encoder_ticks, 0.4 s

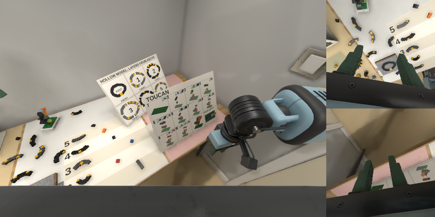R joints 109 53 -99 138 -95 84 -110, 316 -197 172, 0 0 -100, -26 96 0, 30. L joints 122 73 -85 75 89 -109 -8, 448 586 336, 0 0 -100, -17 -99 0, 64. Torso joints 472. Base. Head 0 48. Camera 146 3 590, 67 0 -74, 0 -100 0
3293,2653,920,3618,968,3003,792,30,3436,2881,1081,2900,3062,804,1958,64,472,0,0,2048,2048,2594

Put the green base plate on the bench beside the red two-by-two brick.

3293,2654,921,3619,968,3003,793,30,3437,2881,1081,2902,3062,803,1959,64,472,28,-41,1919,2048,2594
